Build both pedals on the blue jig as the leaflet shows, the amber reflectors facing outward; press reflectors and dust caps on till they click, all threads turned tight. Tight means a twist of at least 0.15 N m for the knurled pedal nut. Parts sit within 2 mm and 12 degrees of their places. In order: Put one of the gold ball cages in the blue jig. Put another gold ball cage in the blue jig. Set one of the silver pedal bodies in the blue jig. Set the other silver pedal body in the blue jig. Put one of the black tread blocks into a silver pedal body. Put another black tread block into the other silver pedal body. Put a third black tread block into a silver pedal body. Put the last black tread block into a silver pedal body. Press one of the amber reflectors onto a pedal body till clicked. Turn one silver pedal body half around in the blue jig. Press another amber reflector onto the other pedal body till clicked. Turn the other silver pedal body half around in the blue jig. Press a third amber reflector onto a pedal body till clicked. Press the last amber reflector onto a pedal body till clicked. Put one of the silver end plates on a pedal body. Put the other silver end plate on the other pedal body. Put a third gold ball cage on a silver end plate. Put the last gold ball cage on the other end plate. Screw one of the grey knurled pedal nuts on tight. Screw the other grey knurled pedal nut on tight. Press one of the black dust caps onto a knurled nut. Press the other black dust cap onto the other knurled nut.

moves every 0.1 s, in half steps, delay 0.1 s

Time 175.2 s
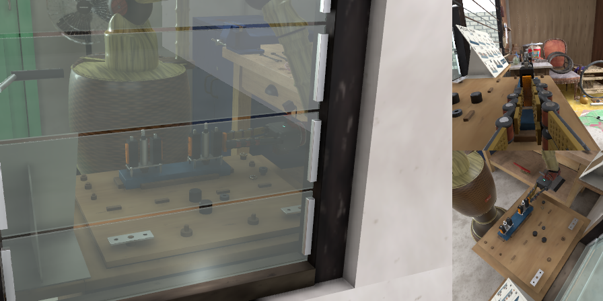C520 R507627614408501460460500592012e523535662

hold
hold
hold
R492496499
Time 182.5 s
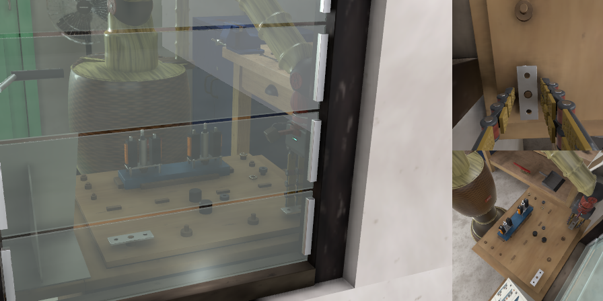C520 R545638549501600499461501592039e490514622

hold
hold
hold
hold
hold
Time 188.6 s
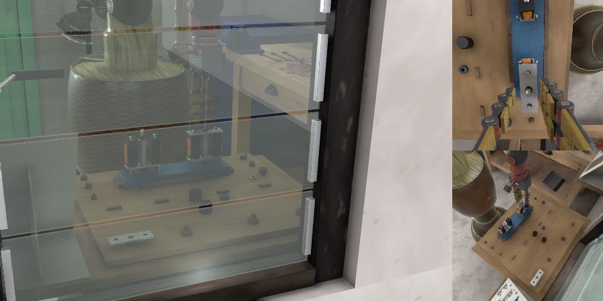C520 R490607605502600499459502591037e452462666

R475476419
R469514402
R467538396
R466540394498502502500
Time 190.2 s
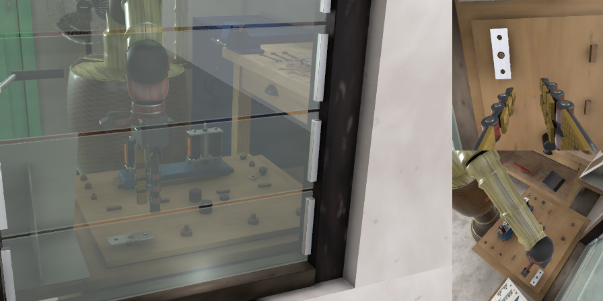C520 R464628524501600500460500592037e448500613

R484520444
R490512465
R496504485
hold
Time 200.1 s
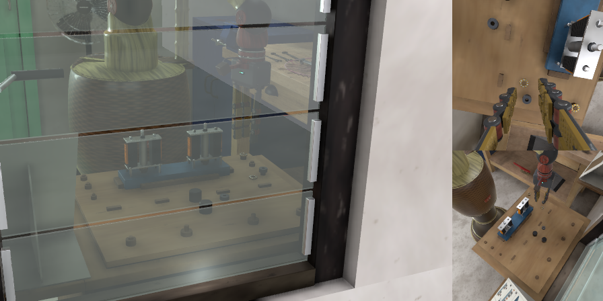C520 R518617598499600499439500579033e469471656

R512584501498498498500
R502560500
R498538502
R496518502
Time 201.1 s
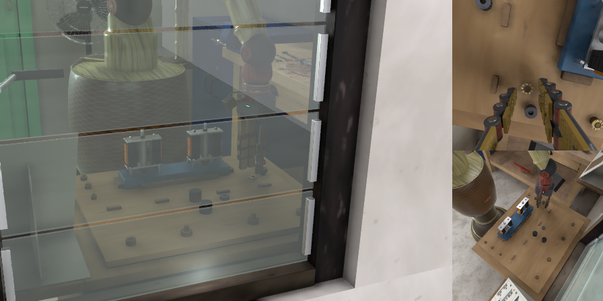C520 R521635599500600499438501578033e478483648

R500522500
R500526502502500498500
R500516502
R496508502
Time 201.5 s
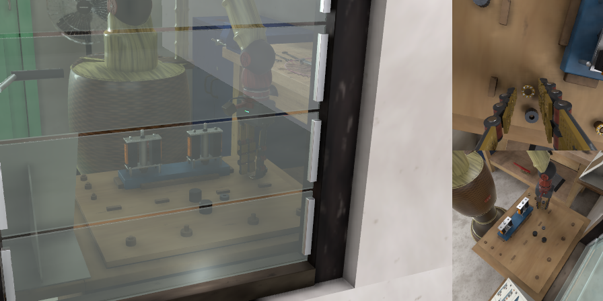C520 R521639598501600499438501578033e479485647

hold
hold
R498496502500500498467
hold
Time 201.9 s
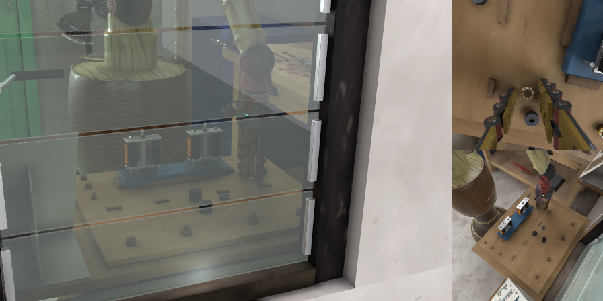C520 R521640598501600500438501578033e479486646

hold
hold
hold
hold
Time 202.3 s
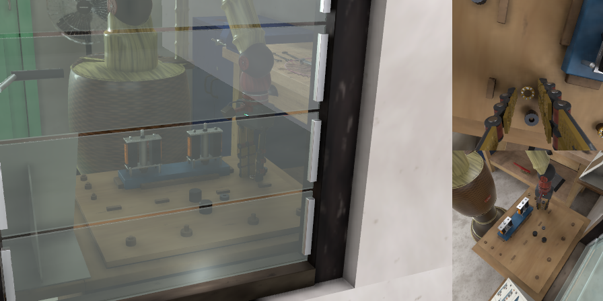C520 R521640598502600500438502578029e479486646

hold
hold
hold
hold
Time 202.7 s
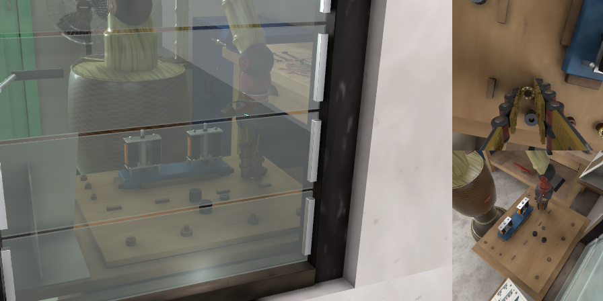C520 R521640599502600500438502578020e479486646

hold
hold
R498474500
R498446500
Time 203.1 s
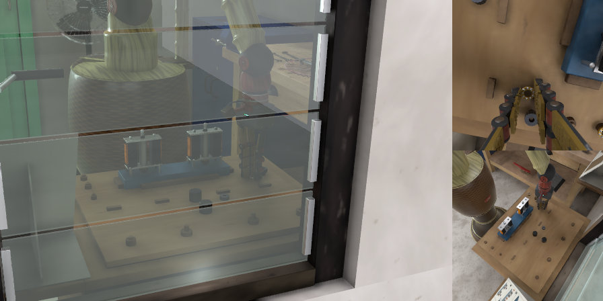C520 R521640599502600500438501578019e479486646

R496414500
R490400503
R481392504
R469396507500500502500
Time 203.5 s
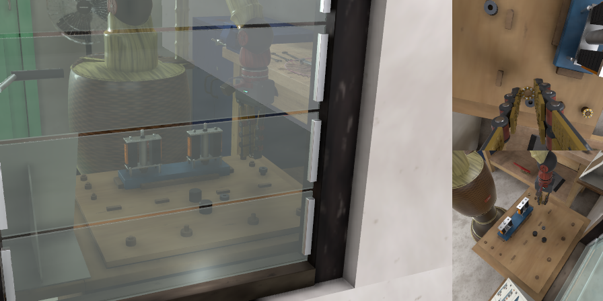C520 R520623599503600499438503578019e474477652

R449408510
R428424516
R409448520
R401466521
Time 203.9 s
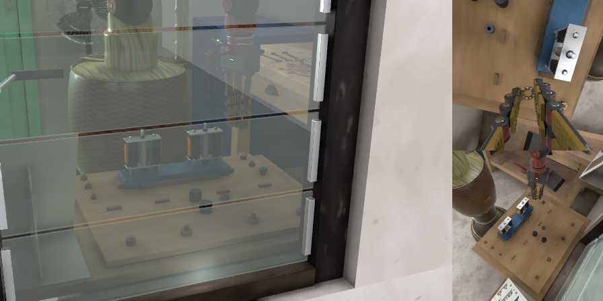C520 R509606601502600498438503578019e463465661

R407482520
R424488516
R451502511
R473512505
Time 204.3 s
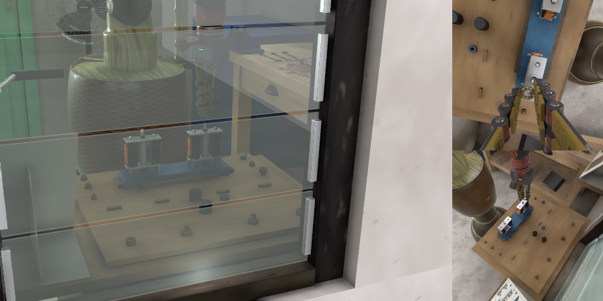C520 R492603605502600499438503578019e452460668

R490512503
R496504502
hold
Re500512500
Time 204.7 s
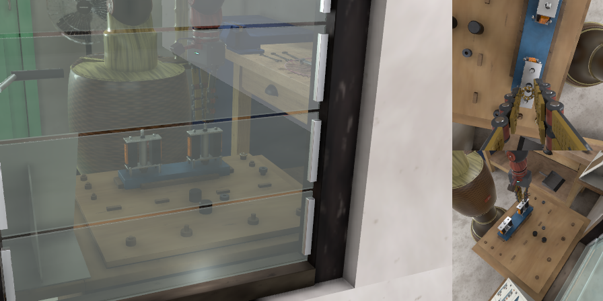C520 R490605606501600499438502578019e451460668

hold
hold
R498506500
R498516500498500502500
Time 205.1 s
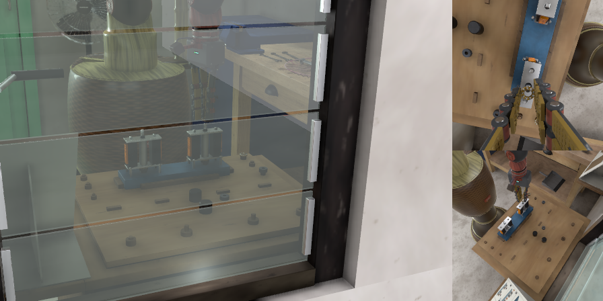C520 R490605606501600499438502578019e451461668

R498522502
R498522502
R498518502
R496514500
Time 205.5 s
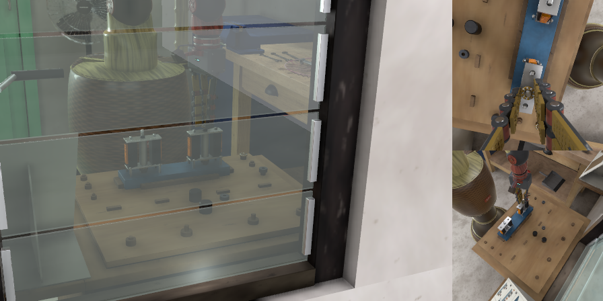C520 R490610606500600498438502578019e453462666

R496506500
hold
R498498502
hold
R498498502500500500511
hold
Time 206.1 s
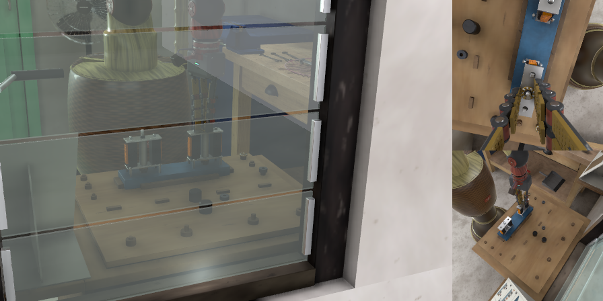C520 R490612605501600498438502578019e454463665

hold
hold
hold
hold
hold
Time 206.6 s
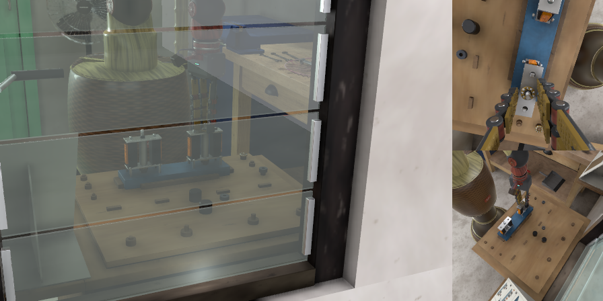C520 R490612606500600498438502578031e454463665

hold
R498492502
R502474504
R509458513
R530480538500500500503
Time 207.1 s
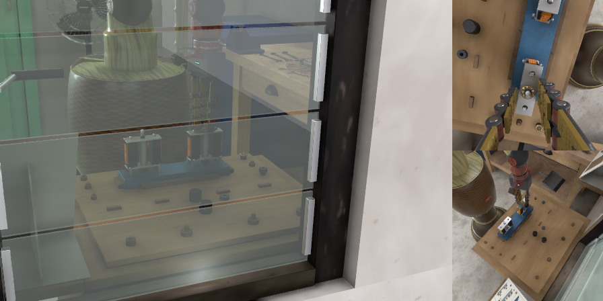C520 R490610606500600498438502578031e453463666

R553518564
R569544580502500500500
R571548580
R567552580502500498500
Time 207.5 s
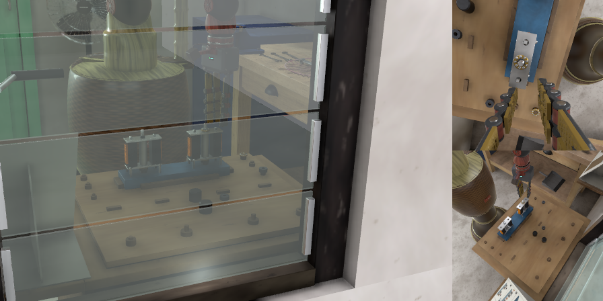C520 R500611616500600498438502578031e457462670

R562556573
R546564557
R528568535
R512558519
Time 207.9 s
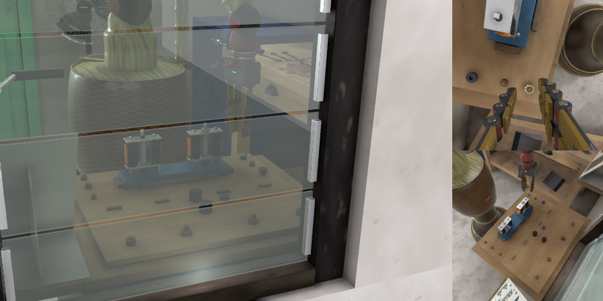C520 R514623631500600498438501578034e468468670

R503538506
R500516502
R496504502
hold
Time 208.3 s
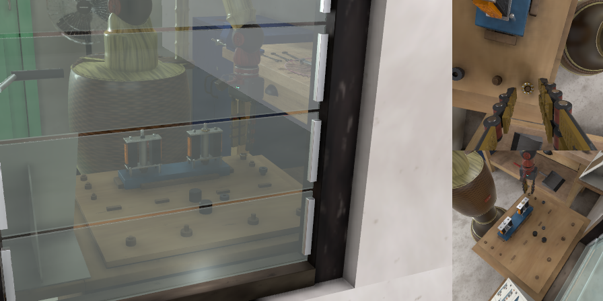C520 R516633633500600499438501579034e474473667

hold
R498512502
R500524502500500498500
R498526502
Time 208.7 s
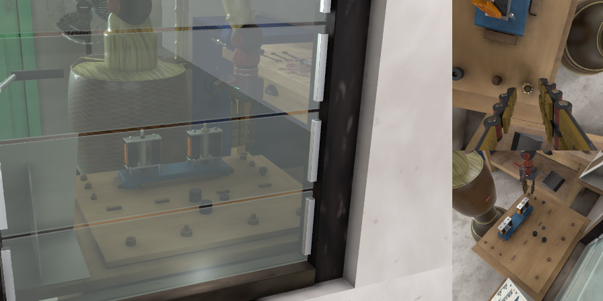C520 R516633633501600499438501578034e474474667

R500516500
R498508500
hold
hold
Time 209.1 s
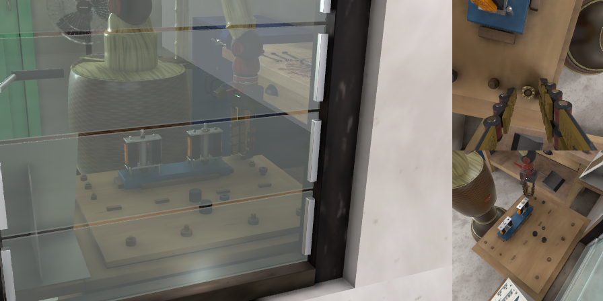C520 R516638633501600499438501578034e476477665

R496496502500500500466
hold
hold
hold
hold
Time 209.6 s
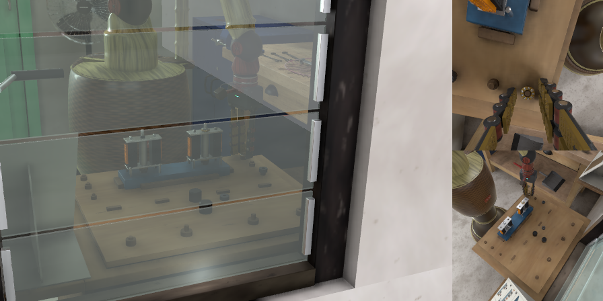C520 R516638633501600499438501578033e476477665

hold
hold
hold
hold
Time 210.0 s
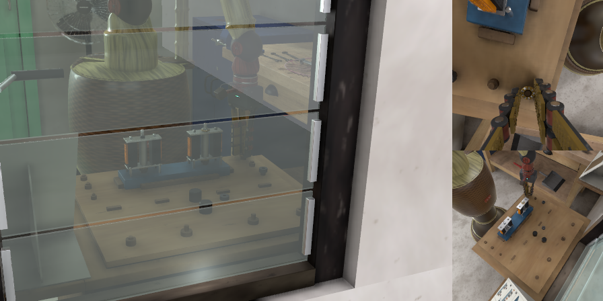C520 R516638633501600499438501578020e476477665

hold
hold
hold
R498470502e487490511
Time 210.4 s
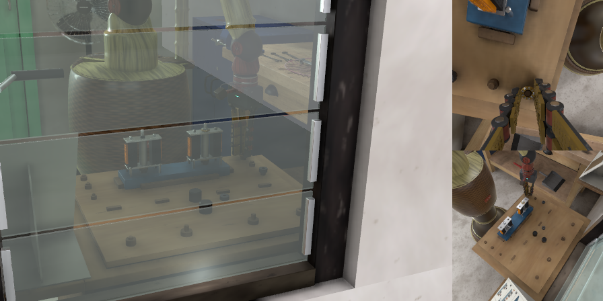C520 R516638633501600499438501578019e476477665

R498440500e471470525
R494408497e454454533
R485394494
R470392483
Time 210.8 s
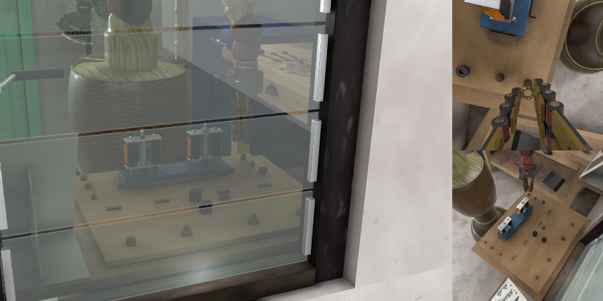C520 R515625633502600499438502578019e470471670

R455402469
R435422452
R420444443
R410466438
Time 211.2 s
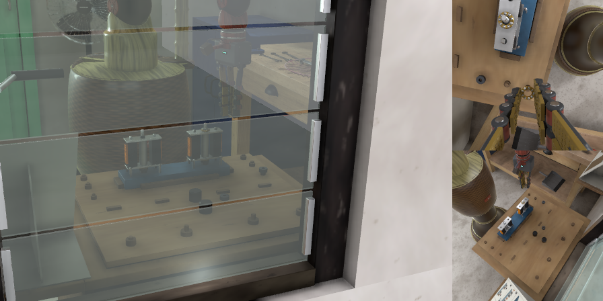C520 R505607626502600499438502578019e457461676

R405480435
R403490433
R403492433
R403494433
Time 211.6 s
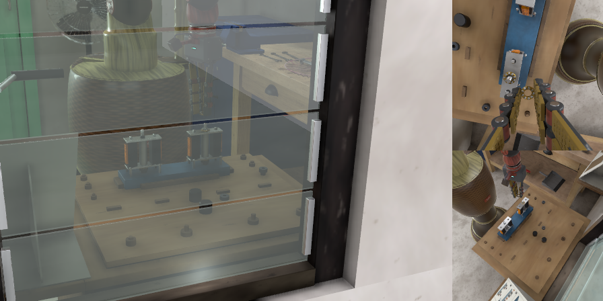C520 R486604612502600500438502578019e448459675

R401494433
R401494433
R405494435
R414496442
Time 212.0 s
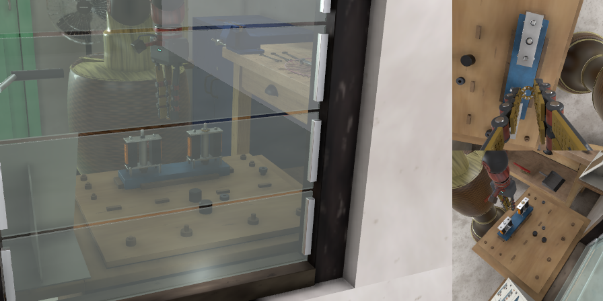C520 R467603599502600499438502578019e442459669

R427500452
R451508466
R474516483
R491514495
